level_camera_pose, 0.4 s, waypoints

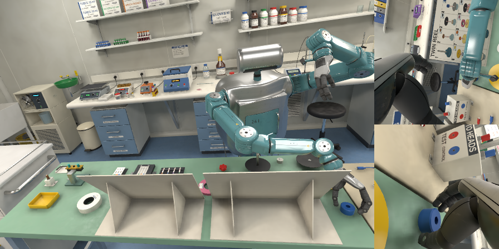R 487 694 577, -24 88 -41, 79 -7 -61, 55, tips 15 12 124, 21 82 125, 4 82 126. L 509 342 811, 37 88 -29, 61 0 79, 96, tips 15 26 115, 21 -120 115, 4 -120 117. Base. Camera 715, -6 44 90, 99 14 0
R622673394476588459579493439055t500500500i500500500m500500500 L627586453537588471561500579096t500500500i500500500m500500500 B500500500

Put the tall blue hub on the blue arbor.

R622674394476588459579493439049t500506500i500495500m500495499
